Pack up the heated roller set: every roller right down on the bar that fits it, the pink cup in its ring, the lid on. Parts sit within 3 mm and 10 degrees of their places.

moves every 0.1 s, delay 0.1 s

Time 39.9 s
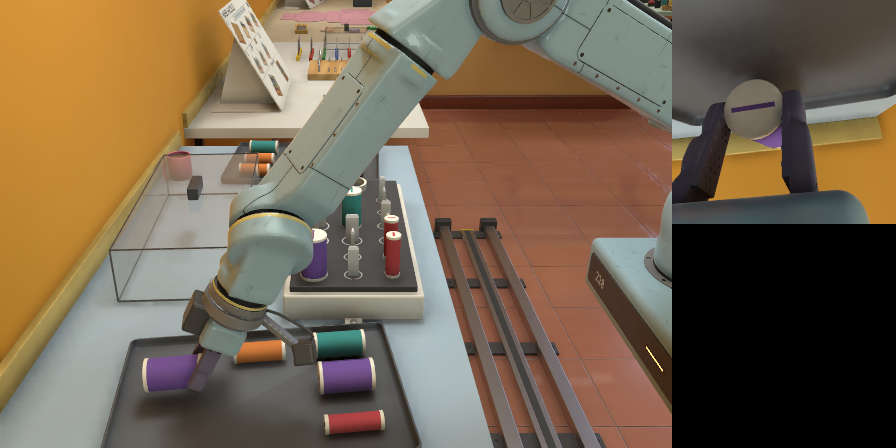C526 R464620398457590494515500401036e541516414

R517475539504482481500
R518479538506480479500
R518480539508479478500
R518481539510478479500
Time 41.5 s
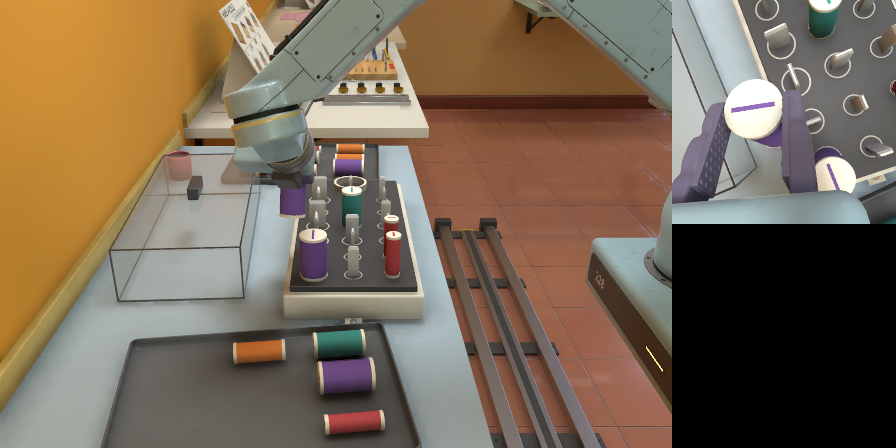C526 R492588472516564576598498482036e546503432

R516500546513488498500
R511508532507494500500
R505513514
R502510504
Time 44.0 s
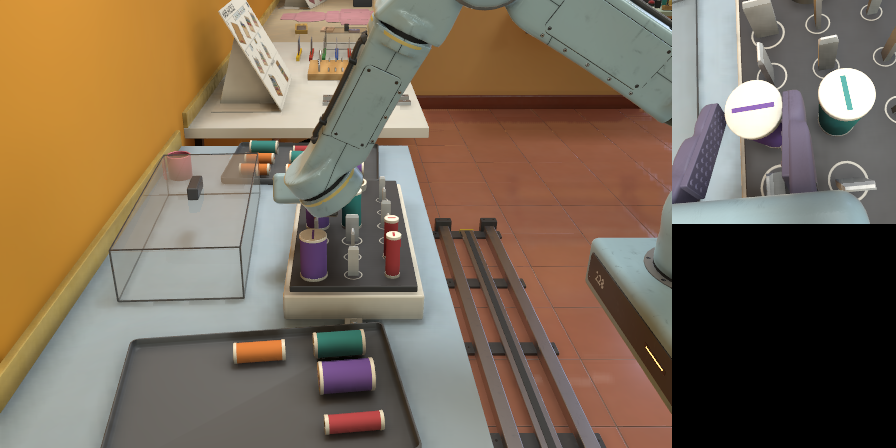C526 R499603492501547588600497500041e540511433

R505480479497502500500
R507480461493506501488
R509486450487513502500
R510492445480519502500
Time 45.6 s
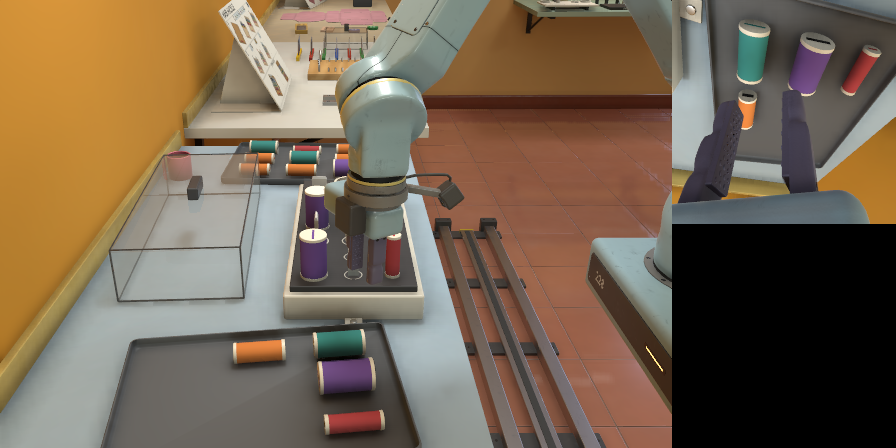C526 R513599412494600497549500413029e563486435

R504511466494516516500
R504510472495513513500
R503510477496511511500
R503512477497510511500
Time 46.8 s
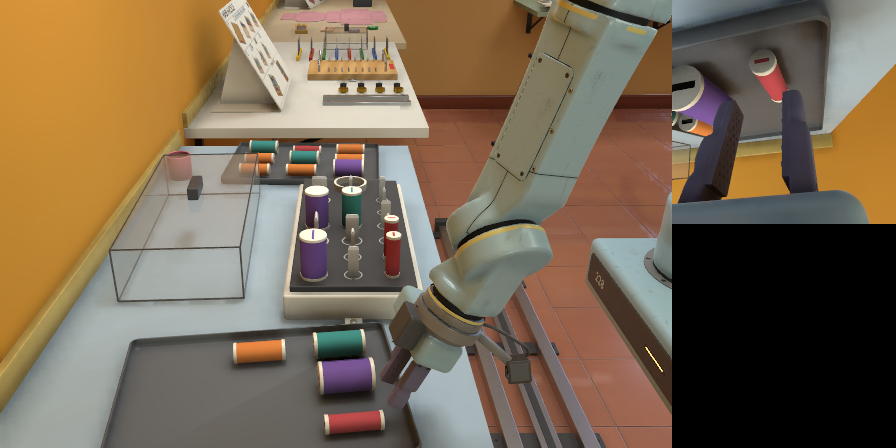C526 R517617385455589494513500401029e571497390

R499501500
R497507500500500502500
R495514500500501504500
R494519500499501505500
R493519500499500505500
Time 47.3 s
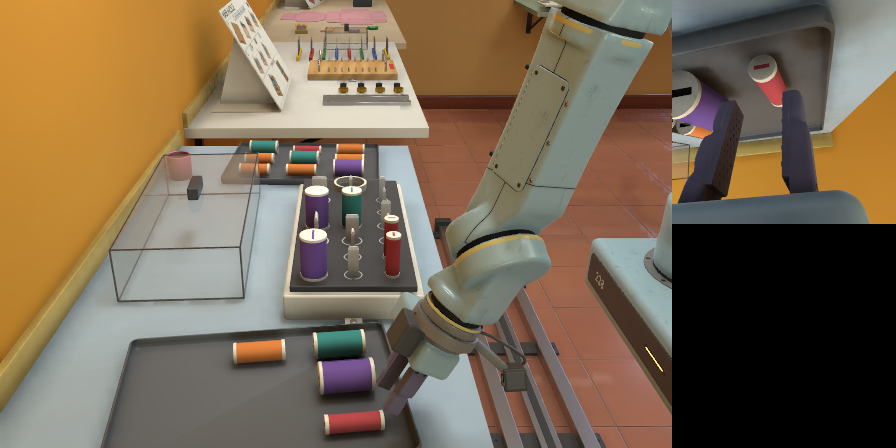C526 R516621385452588494513501401029e569500387

R494516501500500504500
R496510500500500503500
R499505501
R499502502500500500484
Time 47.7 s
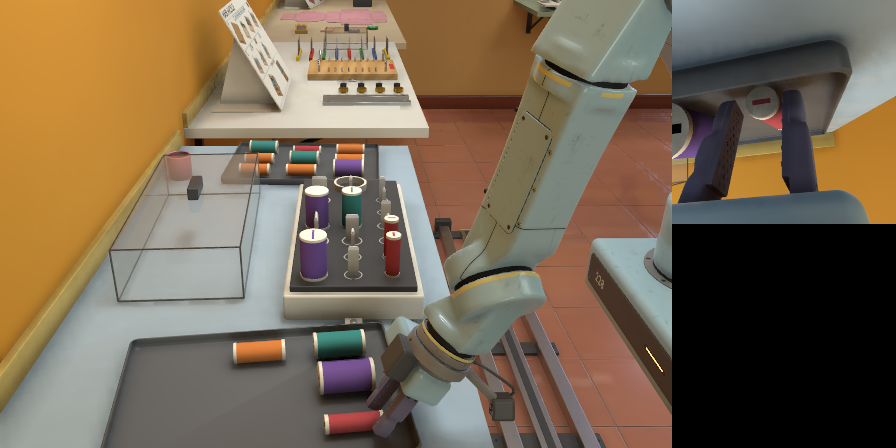C526 R514627385447585494512500401029e565507383

R500501501500500500500
hold
hold
hold
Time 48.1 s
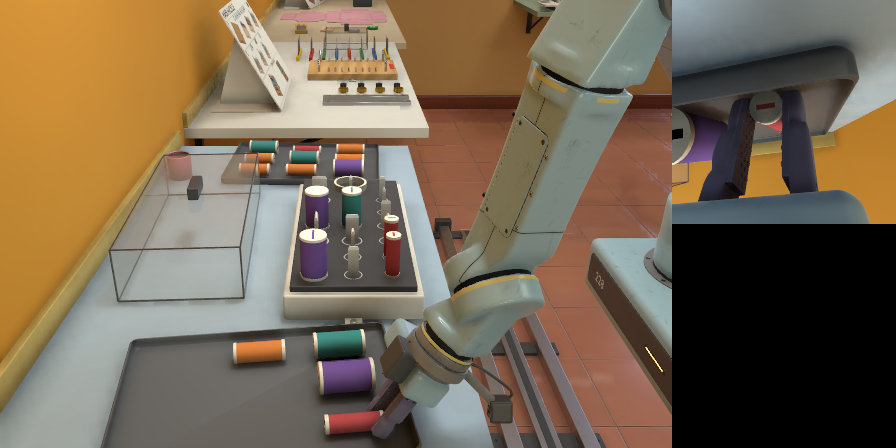C526 R513628386447584494512500401020e565507383

hold
R500499500500500500490
R500491502
R500481506
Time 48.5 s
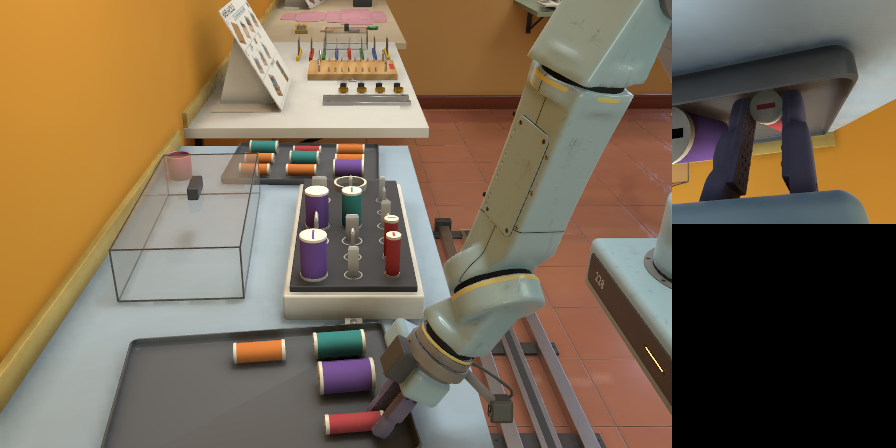C526 R514627386447584494512500401019e565507383

R501470518
R503463532
R504463545500500496500
R505467550500501492500
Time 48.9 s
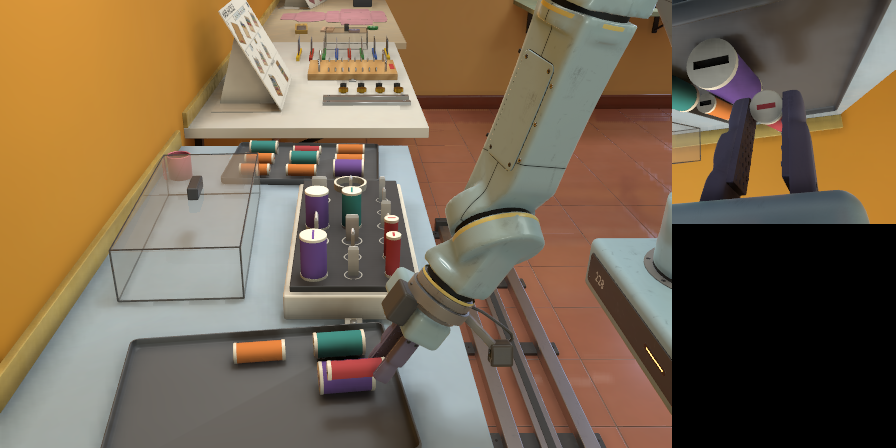C526 R514614396447585494513500401019e568496393

R504477544501501489500
R503484535501501487500
R502488529501501486500
R502488531502501485500
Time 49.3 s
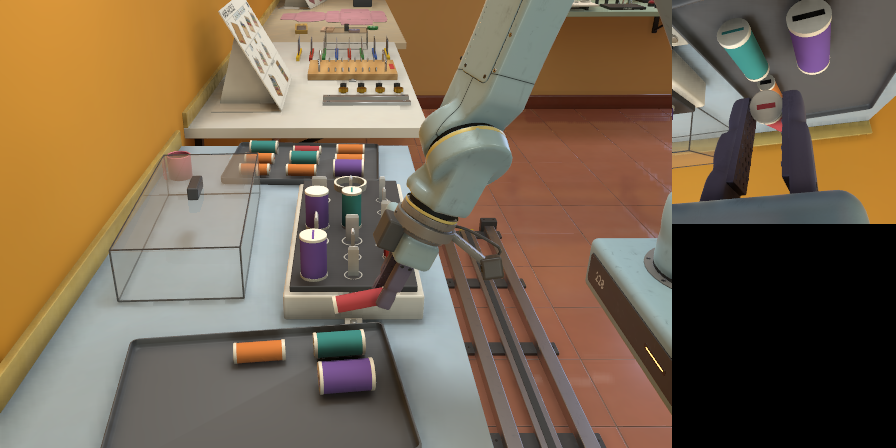C526 R516604413463593495511500401019e570484417

R503487533502501483500e499494543
R503488533501501482500e499497538
R504488537500501480500e497501533
R505487542501501478500e494505529
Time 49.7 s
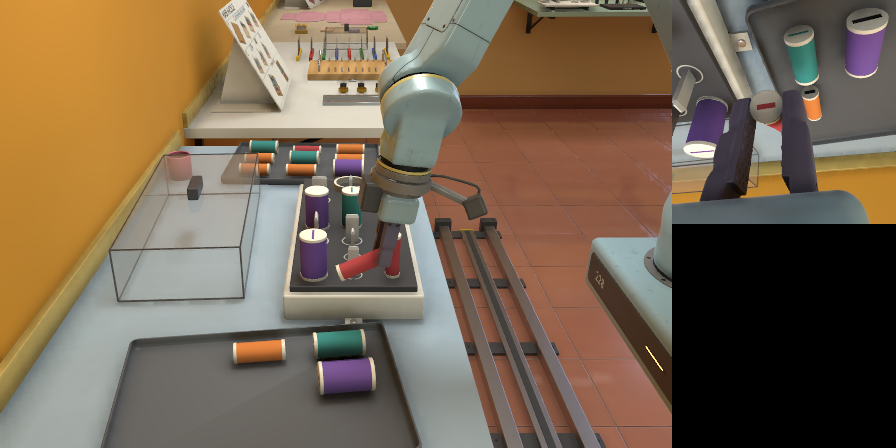C526 R517599428487599499510500400019e570481436

R505486546501502476500
R506487548501502475500
R506488550501502474500
R506488551501502473500
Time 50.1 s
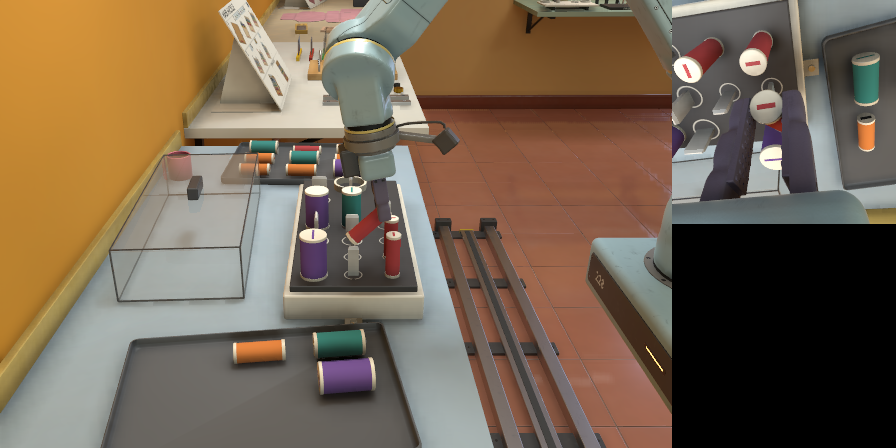C526 R519592448523597500507499400019e566485447

R505489552501502473500
R505490552501502473500e470530514
R506491553501502472500e467535508
R506493553501502473500e467540510
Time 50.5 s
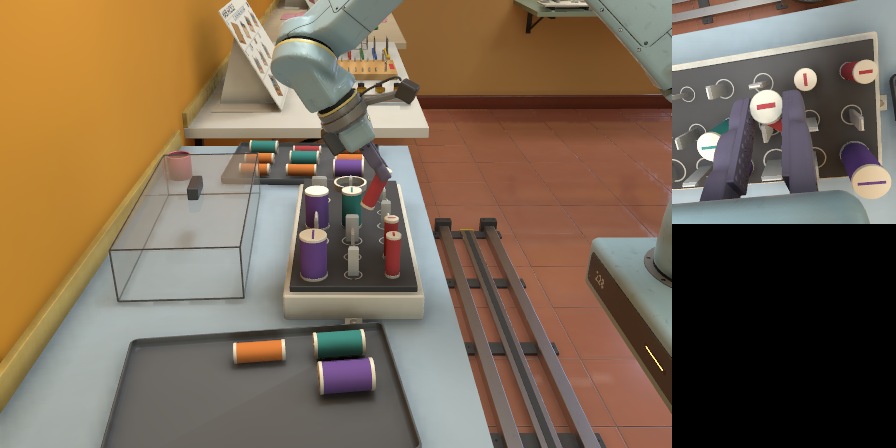C526 R520587471559581500503498400019e555495455

R506496554501502475500e469543515
R506500555500501480500e475541520
R505505550500501486500
R504512535501500492500
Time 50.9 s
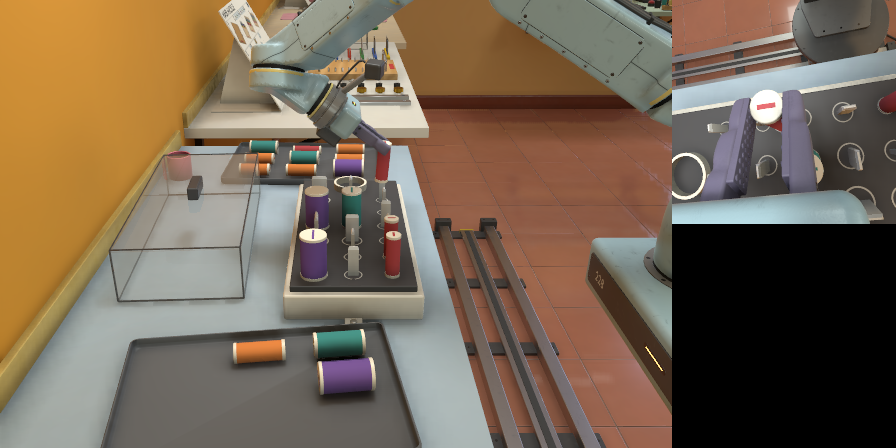C526 R522586494582558498499498400019e543512462

R502515517
R501510505
R500504501500500500500
hold
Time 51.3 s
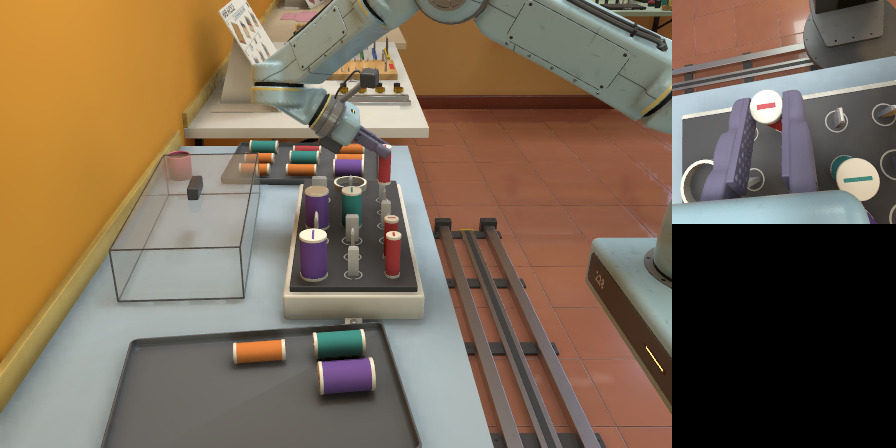C526 R523590502584554499500499400019e539520467

hold
R500502500
R500507500500499500500
R500514500
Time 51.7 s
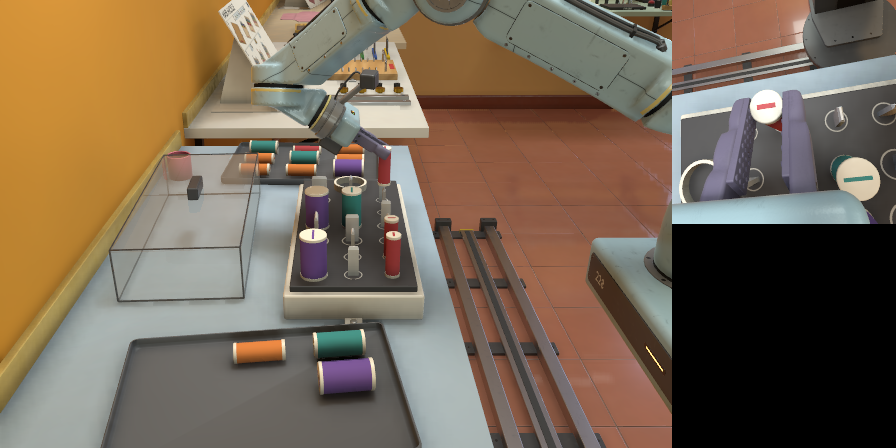C526 R523591502584554499499499400019e539520467

R500520500
R500522500
R500521500
R500516500
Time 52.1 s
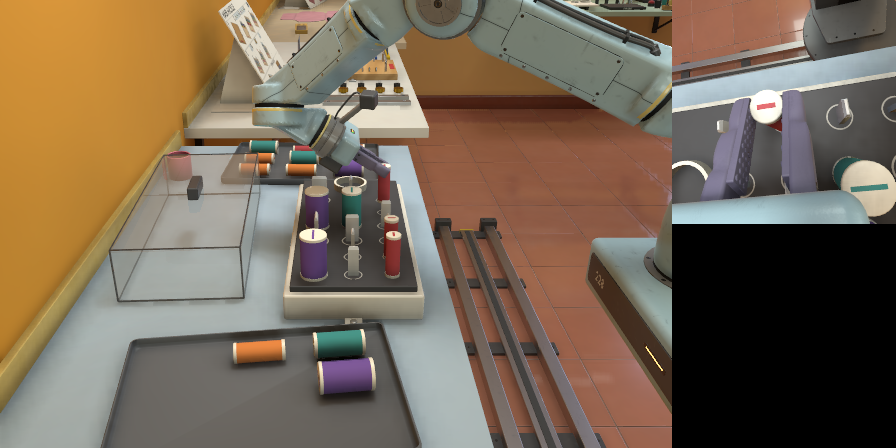C526 R523600501584554499500498400019e537525468

R500511500
R500505500
hold
hold
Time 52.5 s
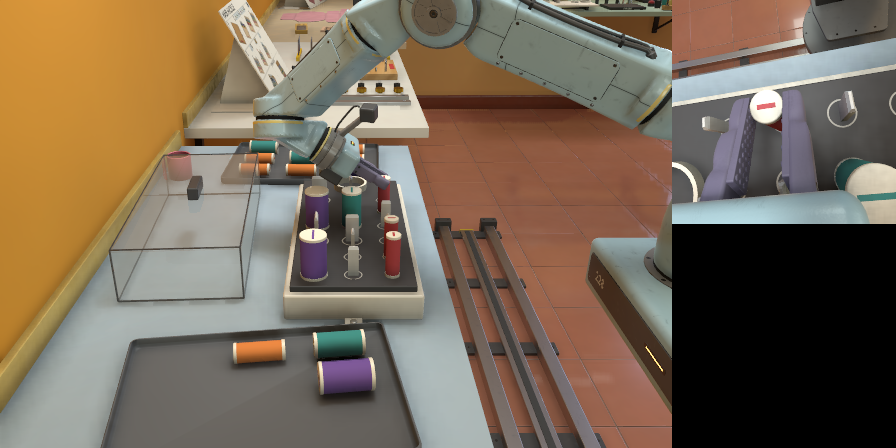C526 R523604501584554499500499400019e536528469

R500500500500500500510
R500500500500500500505
hold
hold
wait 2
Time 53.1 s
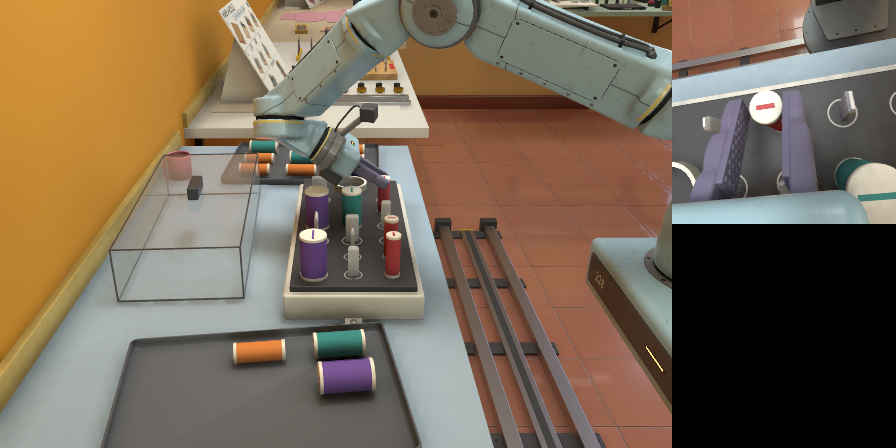C526 R523604501584554499500499400024e536528469

R500498500
R500491499
R500483494500500501500
R497479477500500505500
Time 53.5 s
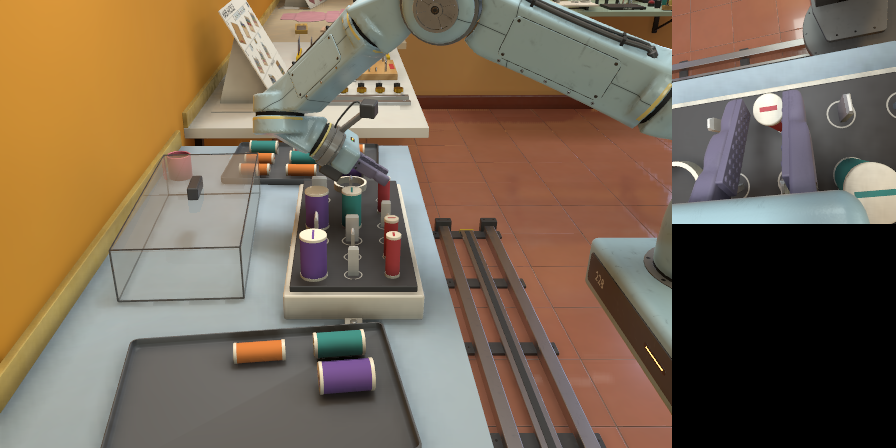C526 R523601501584554499500499400024e536527469

R495479460500499509515
R494485451500498517500
R493492449500498524500
R493497449500498527500e532453483
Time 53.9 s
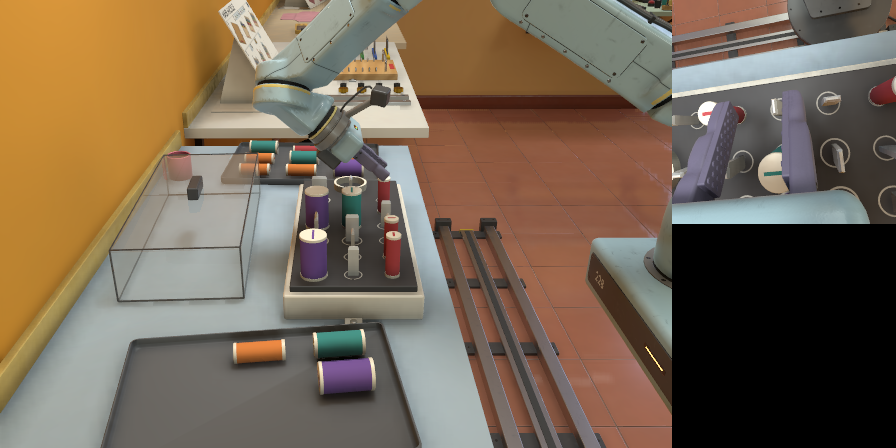C526 R521594484572569501503498400039e542512460

R492501448500498528500
R493503450499498529500
R492505450499498529500
R492506452499498528500
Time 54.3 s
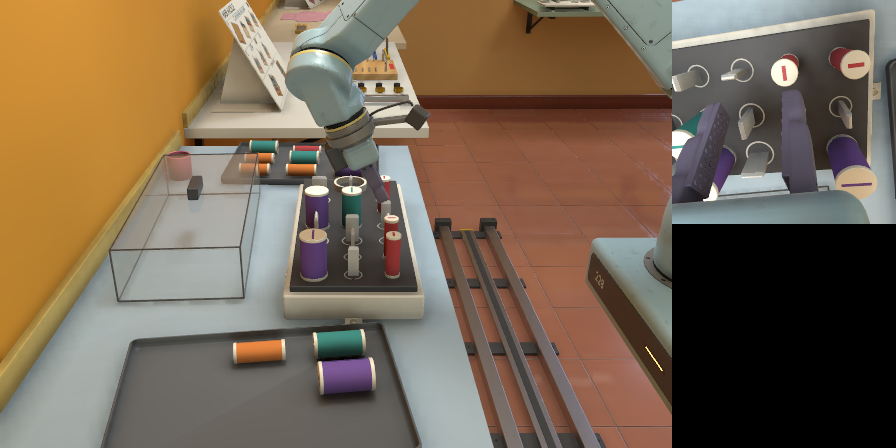C526 R519595461537593501506499400039e556493452

R492508454499498527500
R493509456498498526500
R494511458498498525500
R494513461498498524500
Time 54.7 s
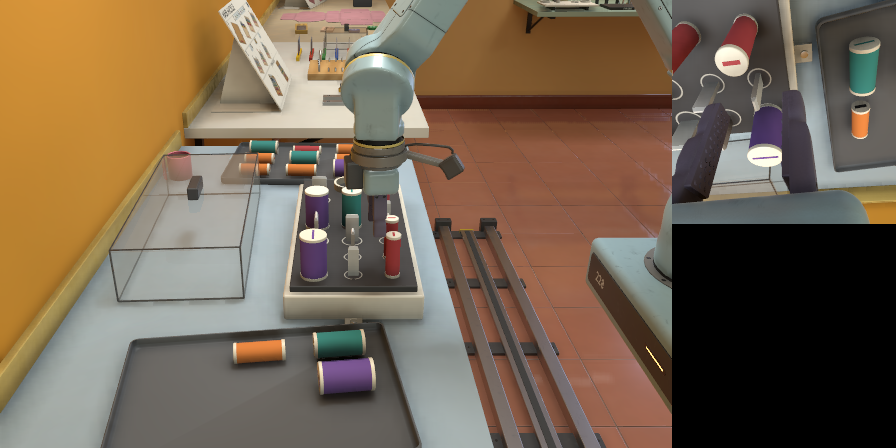C526 R516598441499600499509499400039e566484444

R494515463499498523500
R493517465499498521500
R494523467498498519500
R495530469498499516500
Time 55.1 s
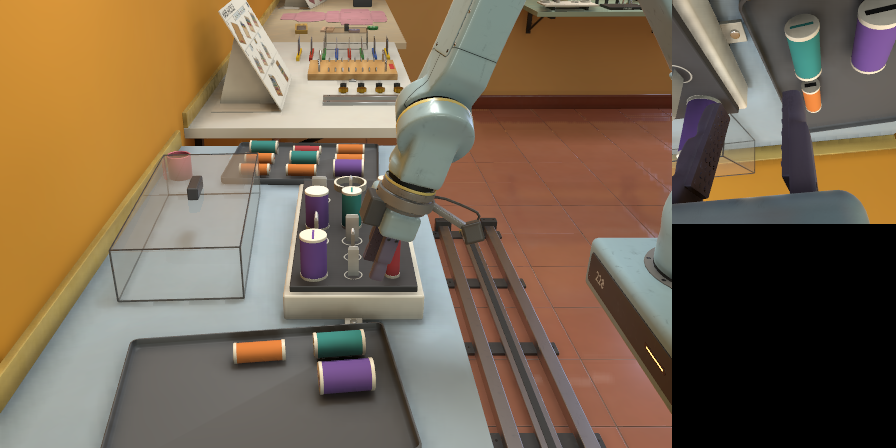C526 R514606425467594496512500401039e567484433

R496529477499499511500
R498524488
R499514497
hold
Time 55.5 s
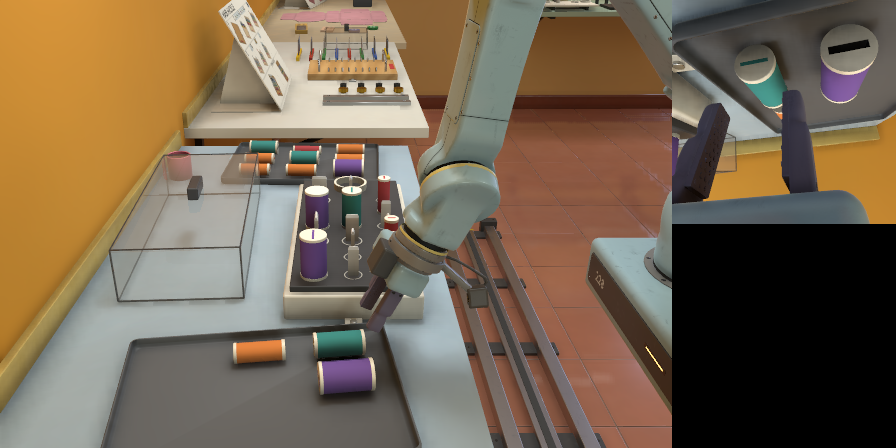C526 R513617417455589494513500401039e558492422

hold
hold
R498507500500500502500
R495513501500501504500
R493516501500501505500
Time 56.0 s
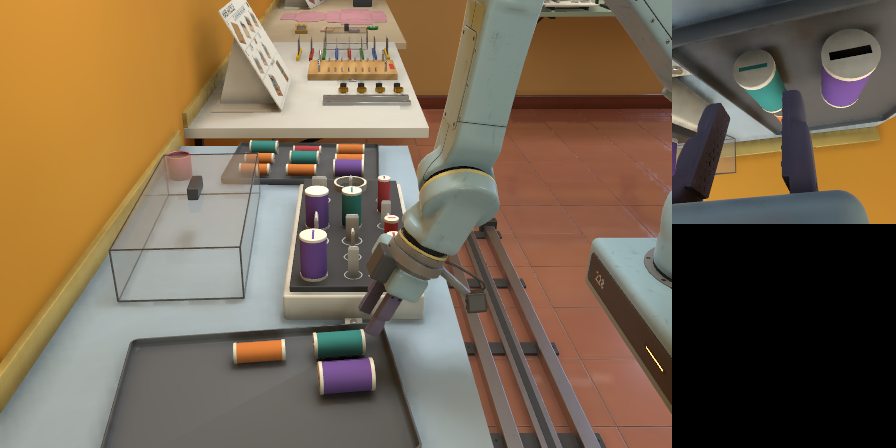C526 R513618417454589494513500401039e556494421

R494516500500500505500
R495513500500500504500
R496509500499500503500
R498505501
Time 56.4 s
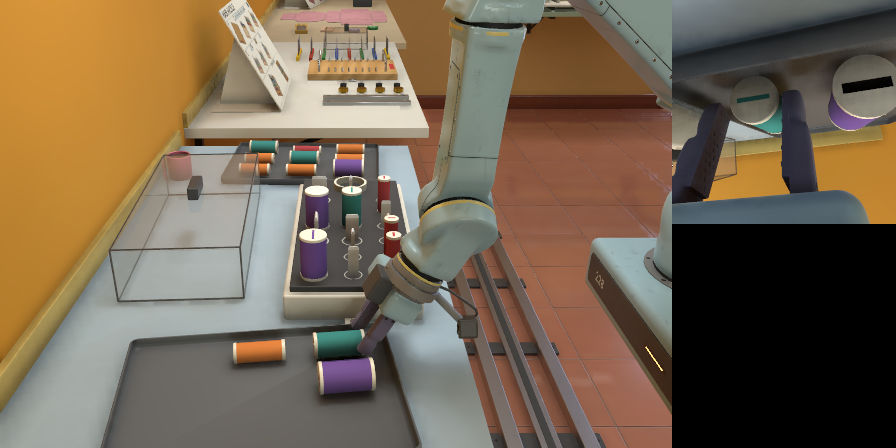C526 R510625417448585494512501401039e550501419

R499502502500500501485
hold
hold
hold
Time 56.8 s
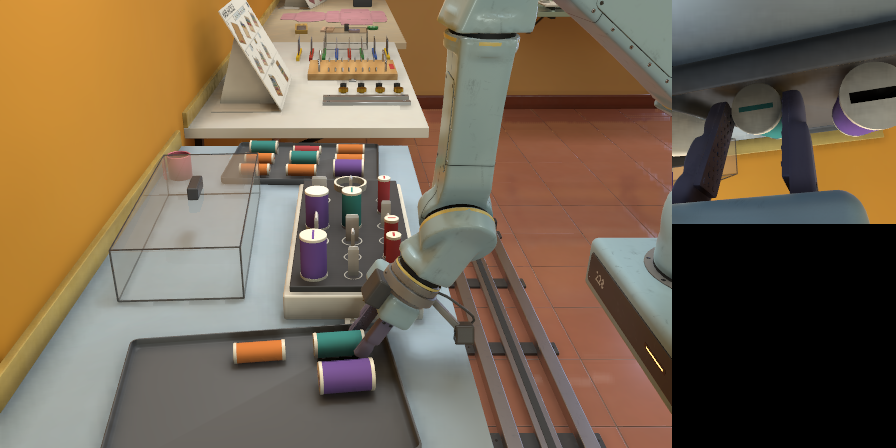C526 R510626418446584493512500401031e549503419

hold
hold
R500499500500500500490
R500491500
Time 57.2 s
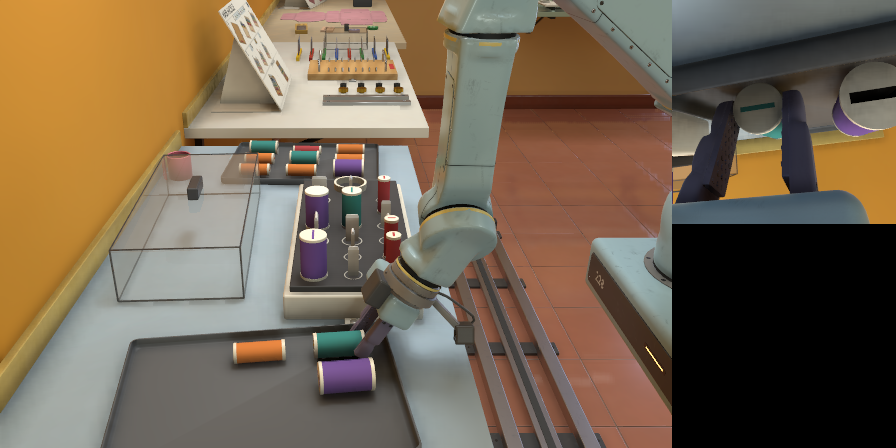C526 R510626418446584493512500401030e549503419

R500481501500501499500
R499470504500506495500
R499464507500511490500
R498465509500514486500
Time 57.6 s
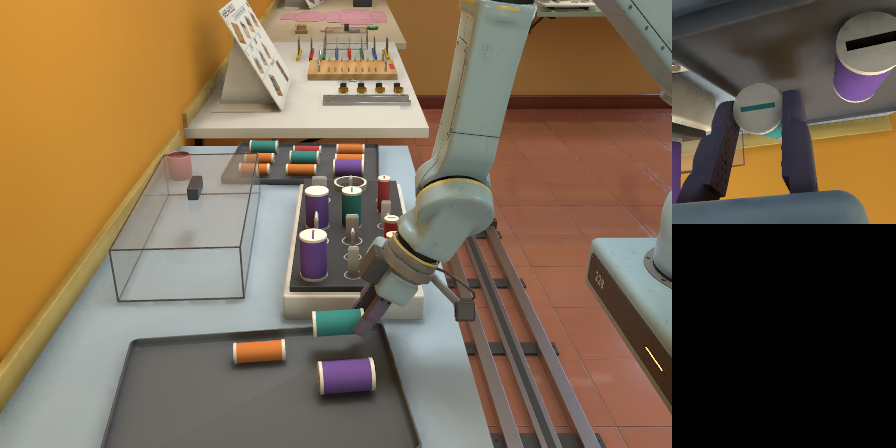C526 R509617419451587497506500400030e555496420

R498471511499516484500
R498474512498518482500
R498474514496520482500
R498475517494521481500
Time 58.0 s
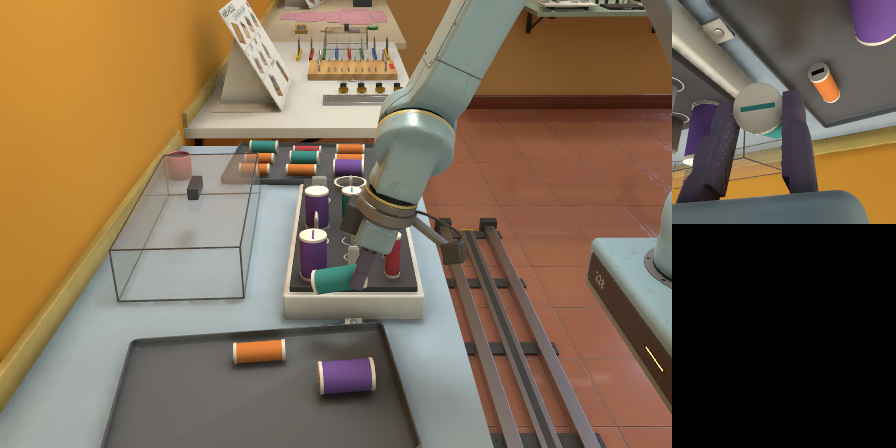C526 R509604424474596505481500402030e565487419

R497476520493521481500
R497475523491522480500
R498476526488523480500
R498477529486524481500
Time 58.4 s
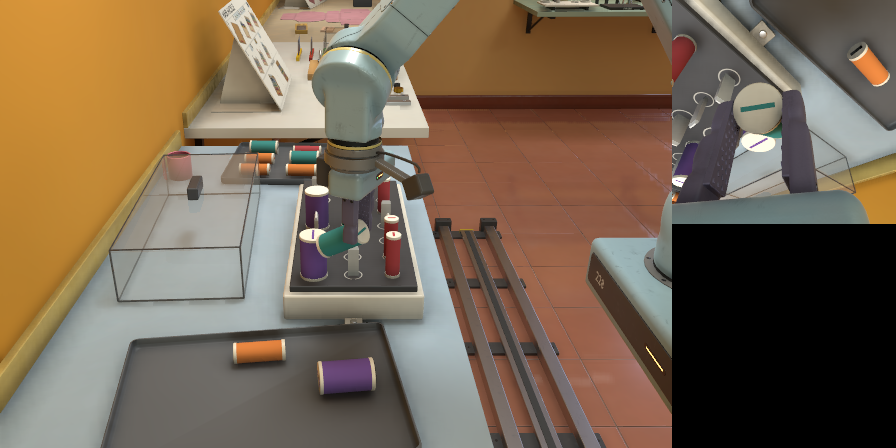C526 R507593432503600497449499414030e565486424

R498479531485525483500
R498481532483525484500
R498483534481525485500
R498486535479525487500
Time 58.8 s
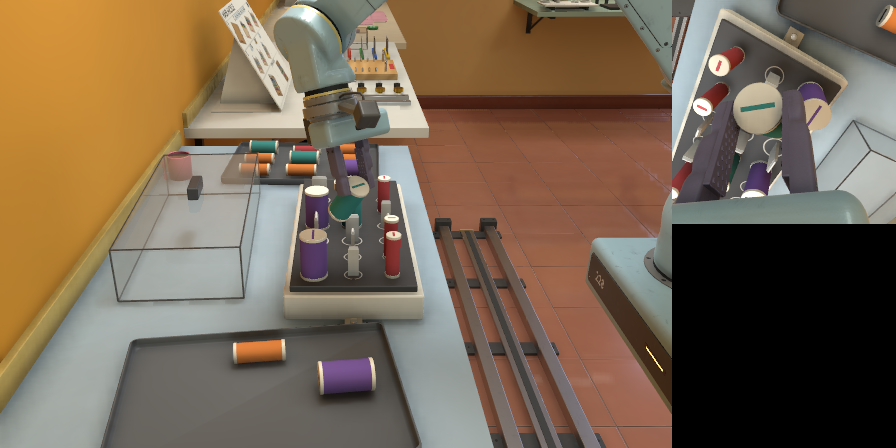C526 R506583446522593469421499439030e559489438

R499488537478525489500
R499492538477525492500
R499498539477525494500
R499507539478523496500
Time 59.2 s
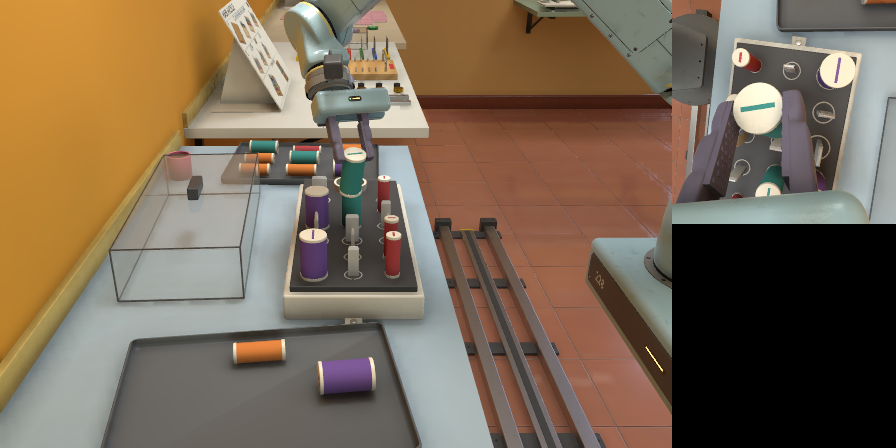C526 R505579462517573434403498474030e554496457

R499519536482519498500
R500527527487514499500
R500526514494507499500
R500518504
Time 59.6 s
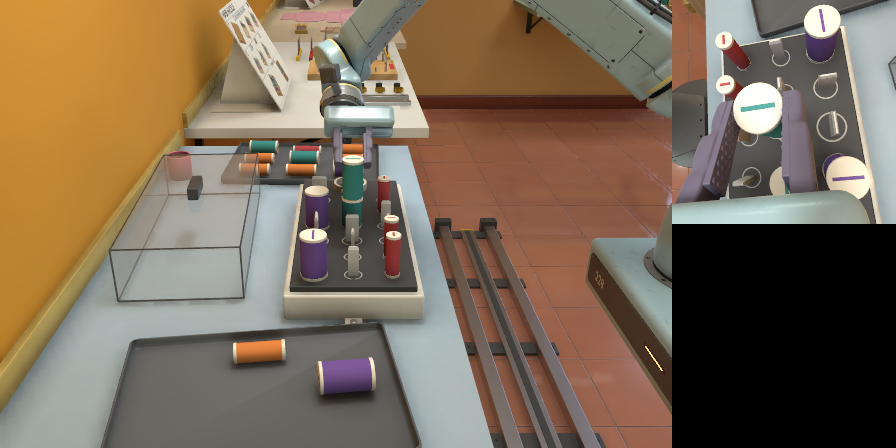C526 R504587476500554416400499500030e552507476

R500509500
R500502500
hold
hold
R500503500
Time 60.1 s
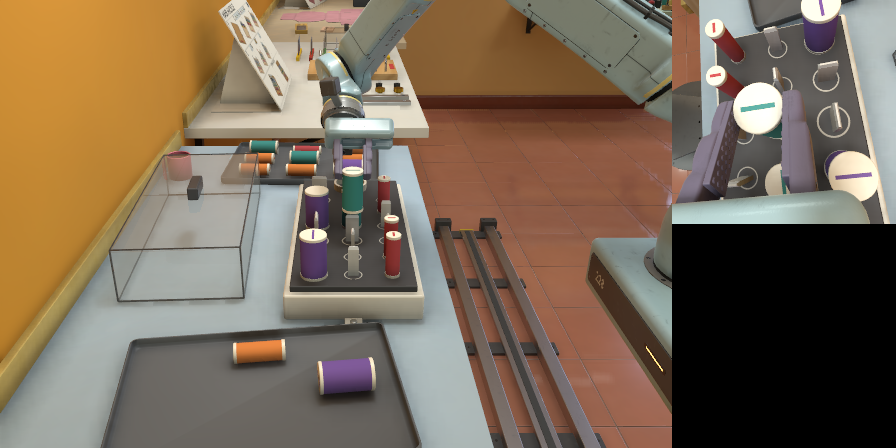C526 R504590476500555416400499500030e550510478

R500506500
R500513500
R500520500
R500523500
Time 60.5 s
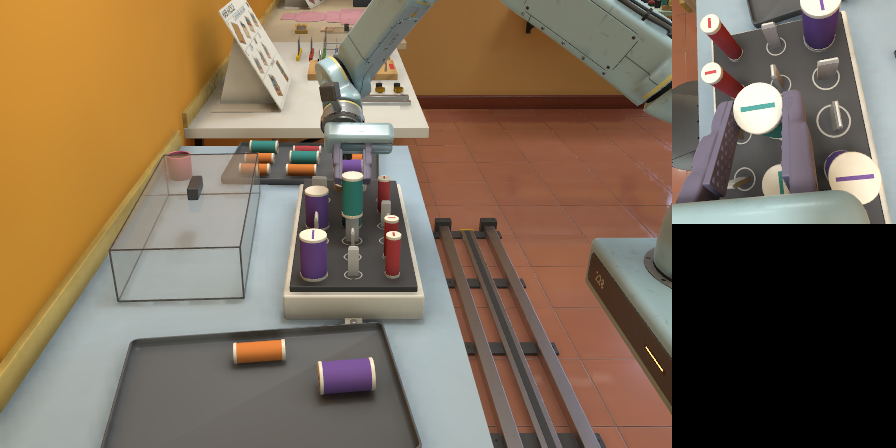C526 R504593476500555416400499500030e549512478

R500521500
R500516500
R500511500
hold
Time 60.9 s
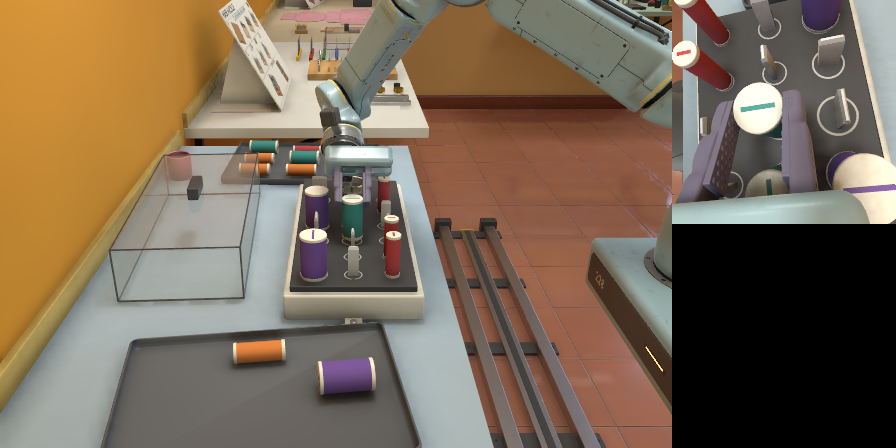C526 R504602476500554416400499500030e546517480

hold
hold
R500500500500500500510
R500500500500500500505
